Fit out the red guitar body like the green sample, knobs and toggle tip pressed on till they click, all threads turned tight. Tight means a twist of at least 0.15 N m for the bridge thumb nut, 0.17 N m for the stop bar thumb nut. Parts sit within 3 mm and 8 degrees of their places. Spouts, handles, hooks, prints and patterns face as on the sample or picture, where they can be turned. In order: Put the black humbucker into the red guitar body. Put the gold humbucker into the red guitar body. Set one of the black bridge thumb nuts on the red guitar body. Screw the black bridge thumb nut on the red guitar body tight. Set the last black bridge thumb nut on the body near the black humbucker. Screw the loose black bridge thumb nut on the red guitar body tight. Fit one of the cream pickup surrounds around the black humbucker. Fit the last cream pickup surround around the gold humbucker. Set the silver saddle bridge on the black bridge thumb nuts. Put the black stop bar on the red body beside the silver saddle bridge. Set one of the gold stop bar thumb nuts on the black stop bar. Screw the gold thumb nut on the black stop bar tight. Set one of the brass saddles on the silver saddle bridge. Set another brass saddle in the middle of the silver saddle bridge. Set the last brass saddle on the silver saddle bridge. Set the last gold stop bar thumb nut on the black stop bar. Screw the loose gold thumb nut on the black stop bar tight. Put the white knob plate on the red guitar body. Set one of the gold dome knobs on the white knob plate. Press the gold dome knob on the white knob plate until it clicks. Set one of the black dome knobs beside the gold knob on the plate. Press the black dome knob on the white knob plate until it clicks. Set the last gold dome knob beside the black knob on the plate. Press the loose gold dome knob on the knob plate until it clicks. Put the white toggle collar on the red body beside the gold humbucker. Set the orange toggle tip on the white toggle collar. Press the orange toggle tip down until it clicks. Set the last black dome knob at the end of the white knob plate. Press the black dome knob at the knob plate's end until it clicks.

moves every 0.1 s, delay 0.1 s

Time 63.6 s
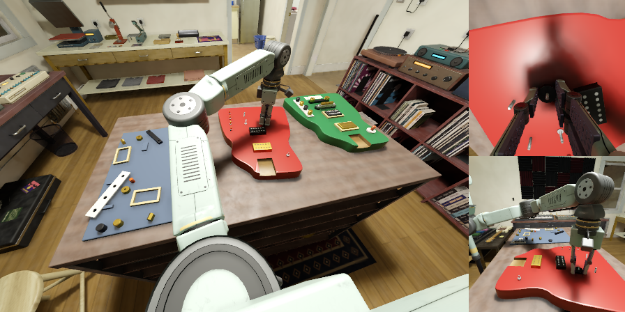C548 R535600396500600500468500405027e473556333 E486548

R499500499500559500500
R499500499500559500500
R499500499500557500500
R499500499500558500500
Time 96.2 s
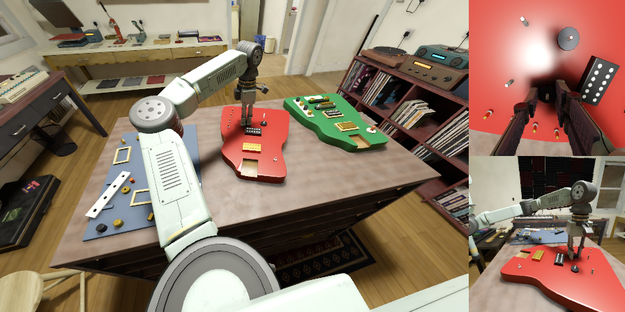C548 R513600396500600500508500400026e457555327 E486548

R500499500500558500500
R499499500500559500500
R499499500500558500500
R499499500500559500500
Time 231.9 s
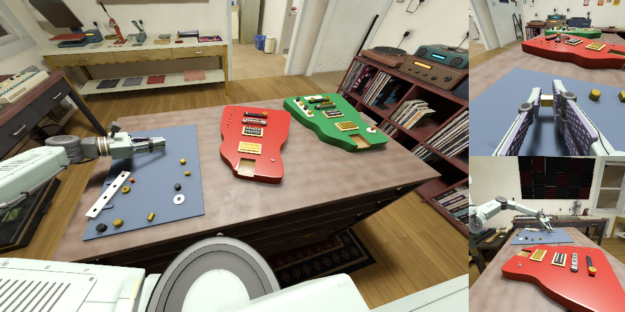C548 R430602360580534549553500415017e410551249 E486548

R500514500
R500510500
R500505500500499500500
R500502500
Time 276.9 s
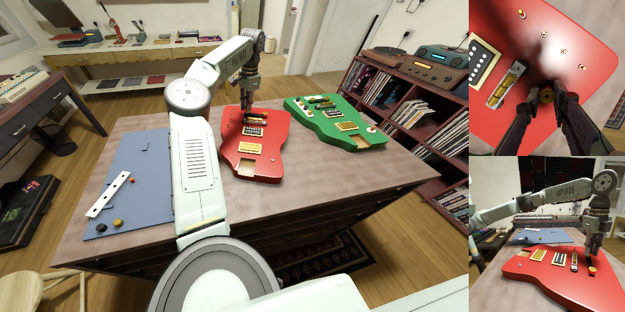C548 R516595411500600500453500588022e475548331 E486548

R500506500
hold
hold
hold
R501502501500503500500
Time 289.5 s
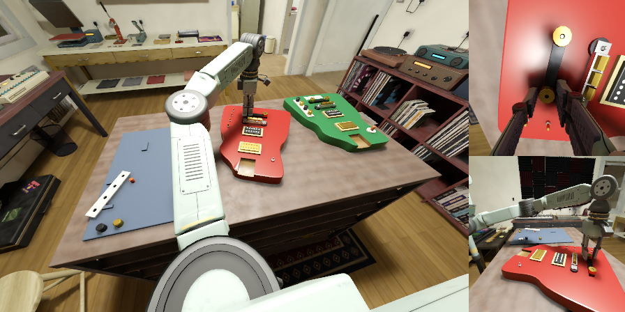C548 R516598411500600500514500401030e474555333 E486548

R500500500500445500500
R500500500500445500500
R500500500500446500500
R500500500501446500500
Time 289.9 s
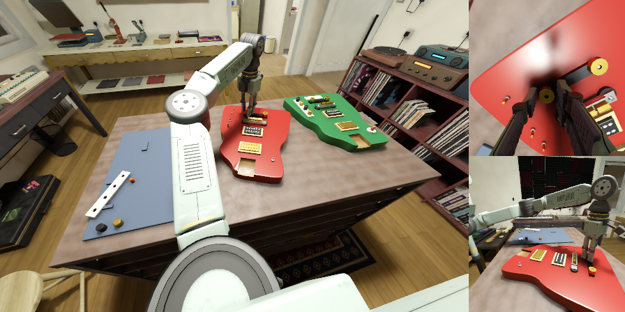C548 R516598411500600499580500440030e474554333 E486548

R499500500500445500500
R500500500500445500500
R500500500500445500500
R500499500500446500500
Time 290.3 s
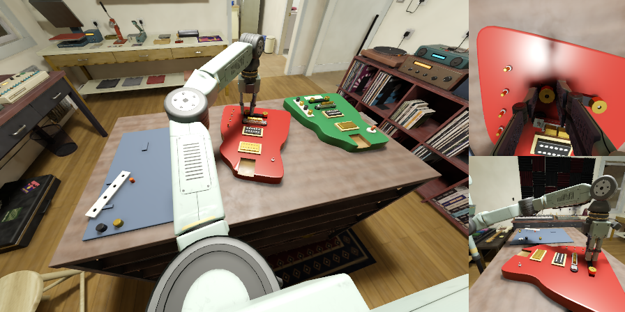C548 R516598411500600500599500514030e474553332 E486548

R500499500500445500500
R500500500500446500500
R500501500500446500500
R500500500500456500500
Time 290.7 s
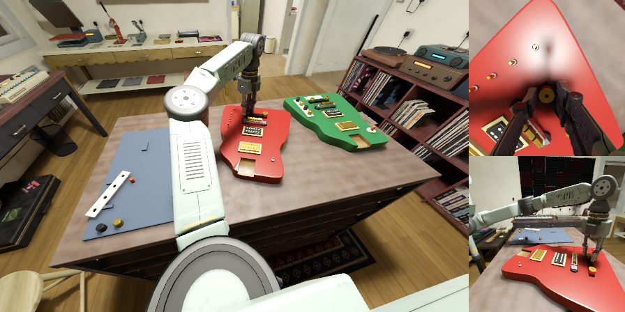C548 R516598411500600500561500580030e474552332 E486548

R500500500500478500500
R500500500500494500500
R500500500
R500500500500500500470
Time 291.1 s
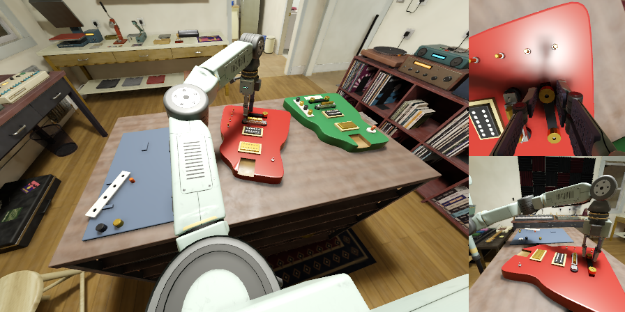C548 R516598411500600500534500594030e474551332 E486548

hold
hold
hold
hold
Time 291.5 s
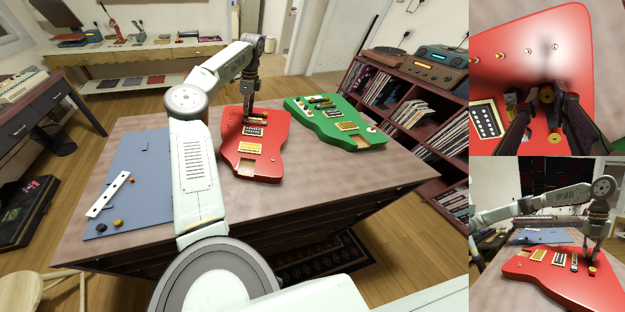C548 R516598411500600500534500594022e474551332 E486548

hold
R500500500500512500500
R500500500500533500500
R500500500500548500500
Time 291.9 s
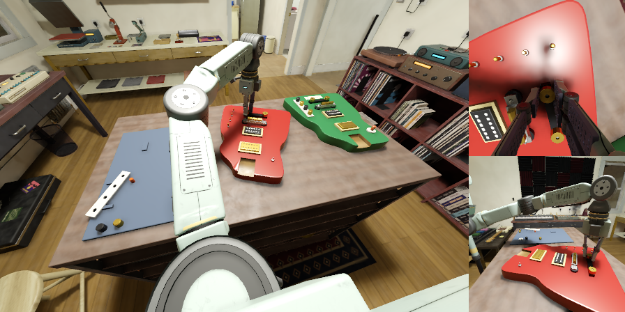C548 R516598411500600500545500589022e474551332 E486548

R500500500500555500500
R501500500500555500500
R501500500500554500500
R501500500500554500500
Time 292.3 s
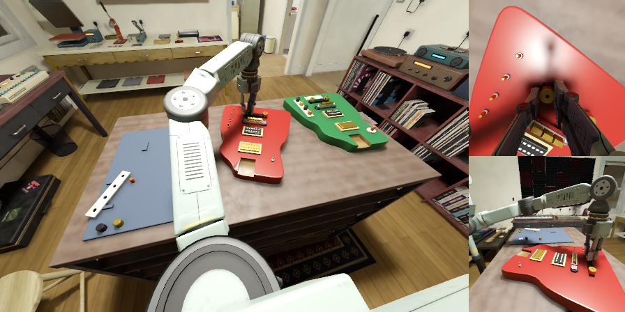C548 R516598411500600500594500533022e474552332 E486548

R501500500500555500500
R501499500500556500500
R501499500500556500500
R501499500500554500500
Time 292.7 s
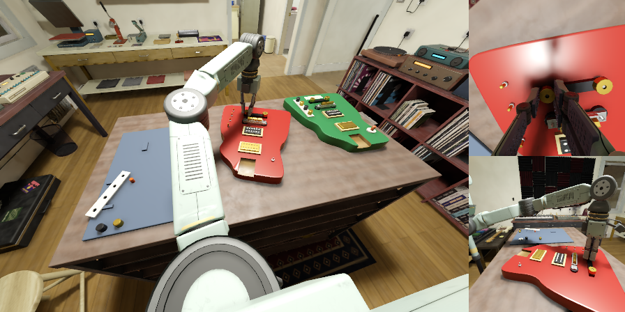C548 R516598411500600500590500456022e474554332 E486548

R501499500500555500500
R501499500500554500500
R500499499500554500500
R500499499500554500500
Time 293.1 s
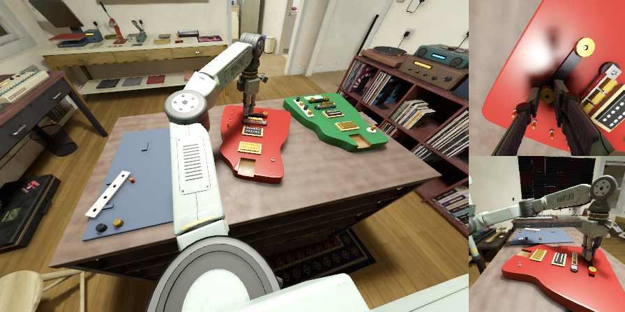C548 R516598411500600500533500406022e474555333 E486548

R500499499500555500500
R500499499500556500500
R500499499500555500500
R500499499500554500500
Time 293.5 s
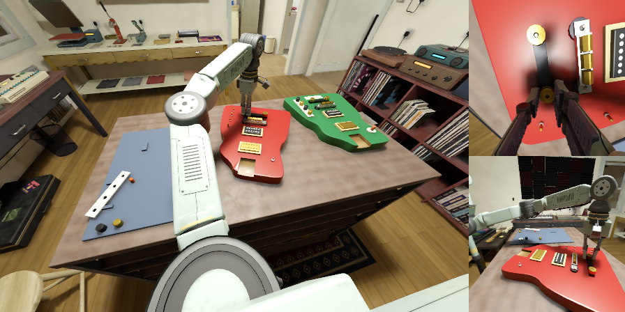C548 R516598411500600500455500410022e474556333 E486548

R500499499500554500500
R500499499500555500500
R500499500500554500500
R500499500500554500500
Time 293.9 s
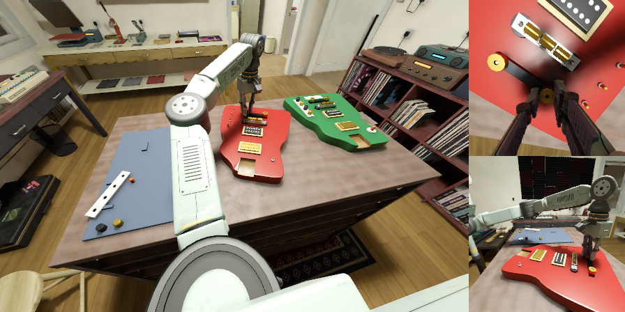C548 R516598411500600500405500468022e474556333 E486548

R500499500500554500500
R500499500500543500500
R499499500500523500500
hold
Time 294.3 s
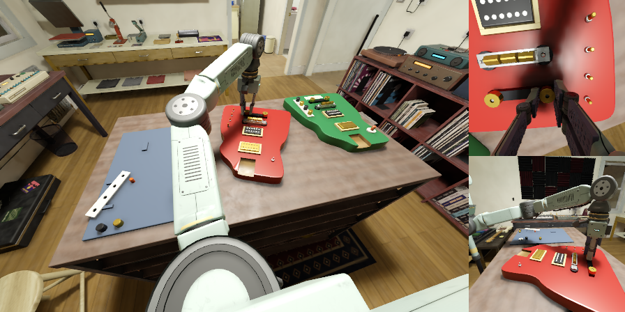C548 R516598411500600500406500533022e474557333 E486548

hold
R500499500
R500499500500500500510
R500499500500500500508
hold
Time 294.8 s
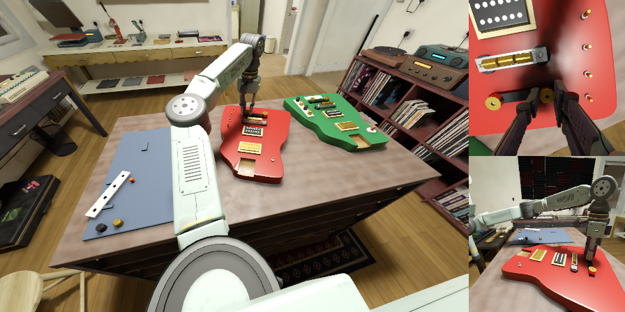C548 R516598411500600500406500535022e474557333 E486548

hold
R500500500500488500500
R500500500500467500500
R500500500500452500500
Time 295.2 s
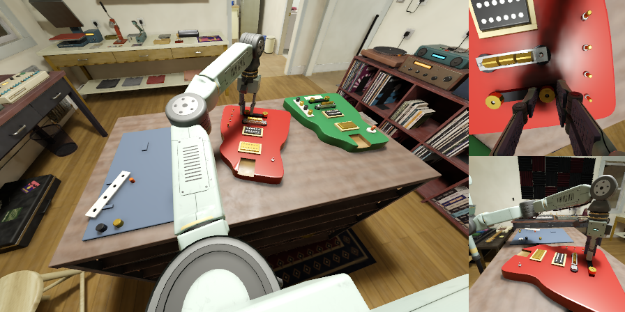C548 R516598411500600500404500529030e474557333 E486548

R500500500500446500500
R500500500500445500500
R500500500500445500500
R500500500500446500500
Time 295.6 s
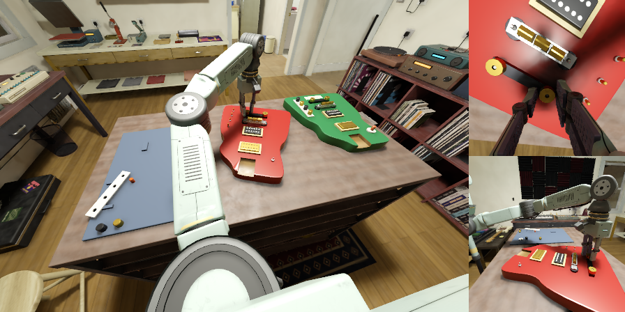C548 R516598411500600500409500458030e474556333 E486548

R500500500500445500500
R500500500500446500500
R500500500500446500500
R500500500500445500500
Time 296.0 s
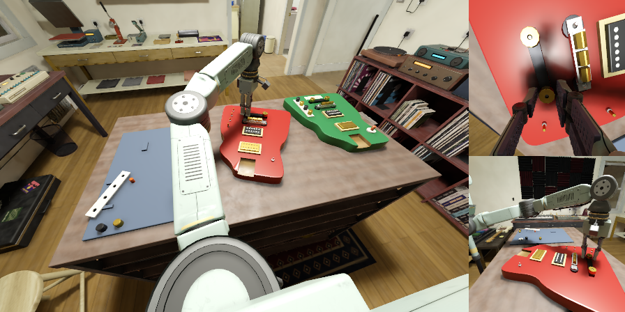C548 R516598411500600500465500406030e474555333 E486548

R500500500500445500500
R499500500500445500500e499501500
R499500500500445500500
R500500500500446500500
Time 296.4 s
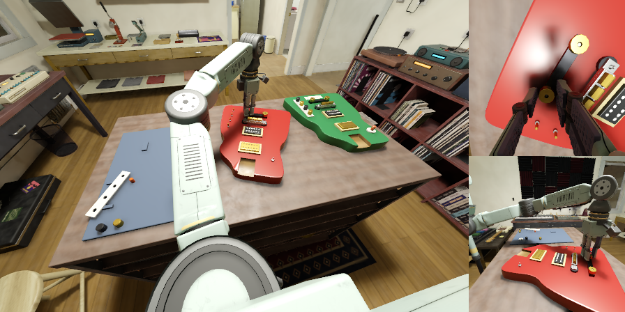C548 R516598411500600500542500409030e474555333 E486548

R501500500500445500500
R500500500500446500500
R500500500500445500500
R500500500500446500500
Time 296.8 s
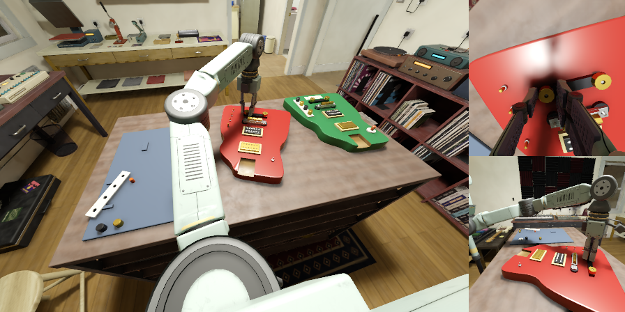C548 R516598411500600500594500466030e474554333 E486548

R500500500500446500500
R500500500500446500500
R500500500500446500500
R500500500500445500500
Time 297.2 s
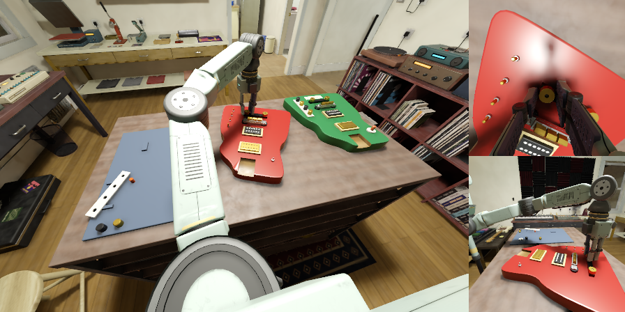C548 R516598411500600500591500541030e474553332 E486548

R500500500500444500500
R500500500500457500500
R500500500500478500500
hold
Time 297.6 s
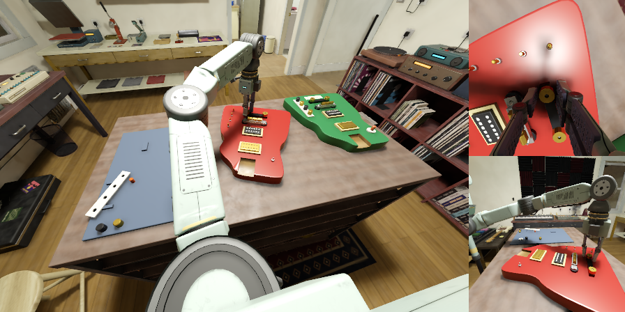C548 R516598411500600500539500592030e474551332 E486548

hold
R500499500500500500470
hold
hold
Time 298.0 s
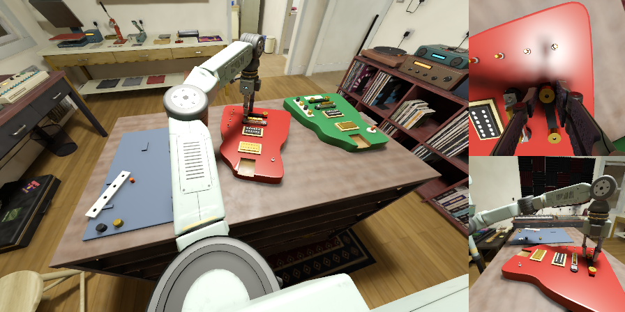C548 R516598411500600500534500594029e474551332 E486548

hold
hold
hold
R501500500500512500500
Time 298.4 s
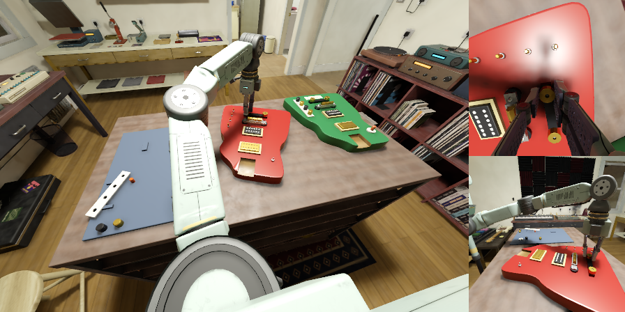C548 R516598411500600500534500594022e474551332 E486548

R501500500500533500500
R501500500500548500500
R500500500500555500500
R500500500500555500500
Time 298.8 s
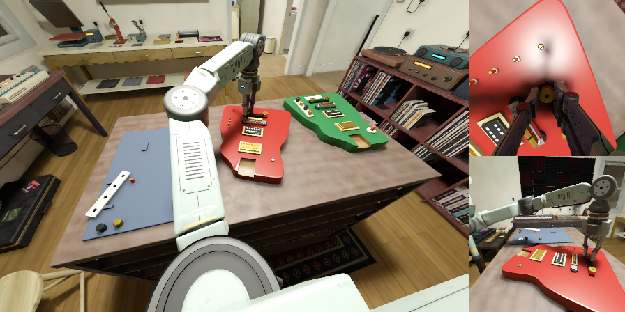C548 R516598411500600500568500573022e474552332 E486548

R501500500500556500500
R501500500500555500500
R501500500500555500500
R501500500500554500500
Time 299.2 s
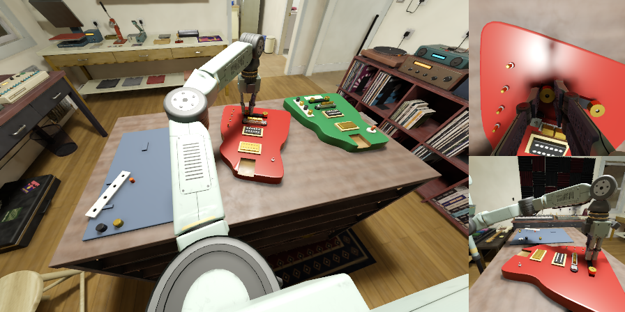C548 R516598411500600500600500503022e474553332 E486548

R501500500500555500500
R501500500500554500500
R500500499500555500500
R500500499500555500500
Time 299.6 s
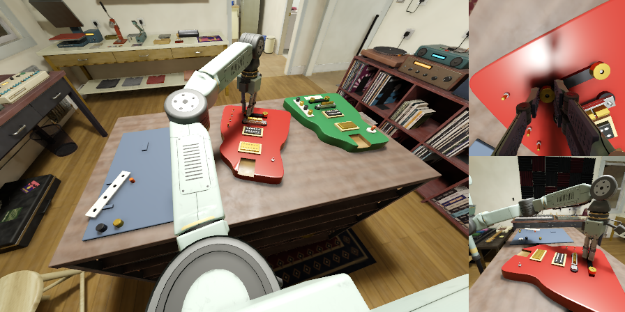C548 R516598411500600500574500432022e474554333 E486548

R500500499500554500500
R500500499500555500500
R500500499500555500500
R500500499500554500500
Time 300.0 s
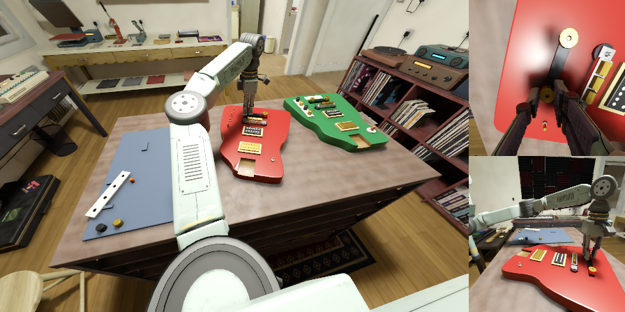C548 R516598411500600500504500400022e474555333 E486548

R500500499500555500500
R500500499500555500500
R500500500500556500500
R500500500500555500500
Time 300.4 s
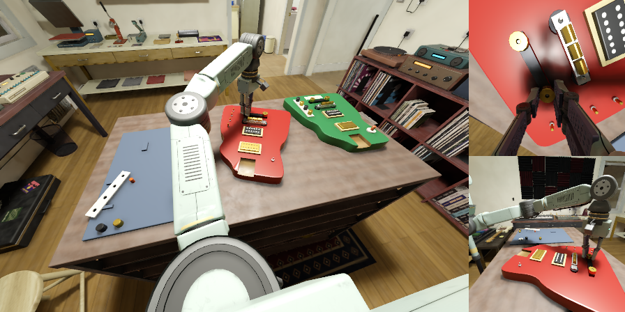C548 R516598411500600500432500426022e474556333 E486548

R500500500500554500500
R500500500500555500500
R500500500500554500500
R500500500500542500500
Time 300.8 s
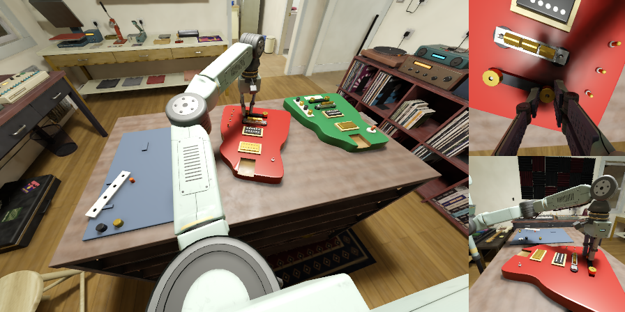C548 R516598411500600500400500497022e474557333 E486548

R500500500500521500500
R500500500500506500500
hold
hold
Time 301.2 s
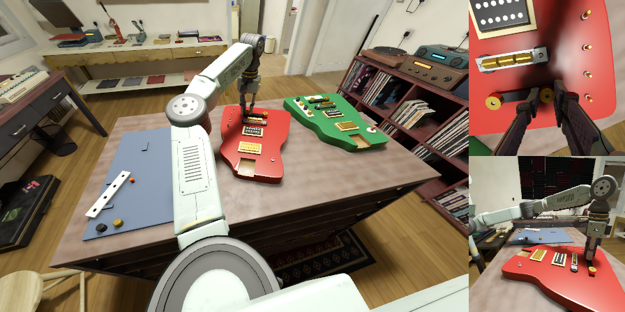C548 R516598411500600500406500535022e474557333 E486548

R500500500500500500510
R500500500500500500508
hold
hold
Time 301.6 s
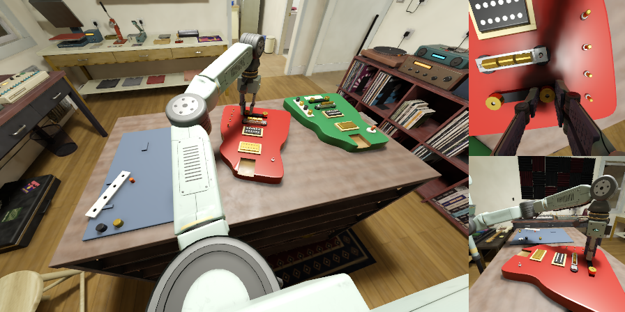C548 R516598411500600500406500535028e474557333 E486548

R500500500500488500500
R500500500500467500500
R500500500500452500500
R499500500500446500500
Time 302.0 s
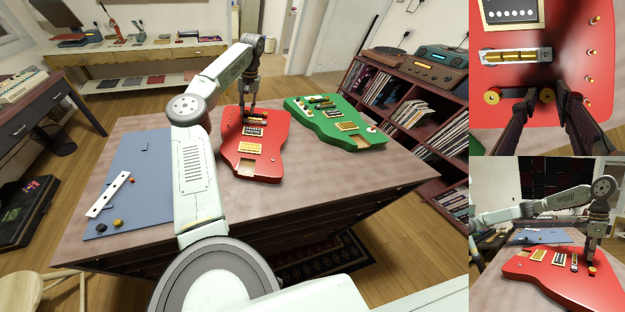C548 R516598411500600500401500515030e474557333 E486548

R499499500500446500500
R500499500500446500500
R500500500500446500500
R500500500500445500500
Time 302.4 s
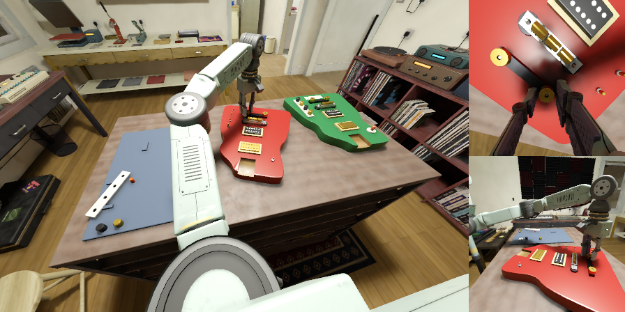C548 R516598411500600500419500441030e474556333 E486548

R500500500500444500500
R500500500500446500500
R500500500500446500500
R500500500500445500500
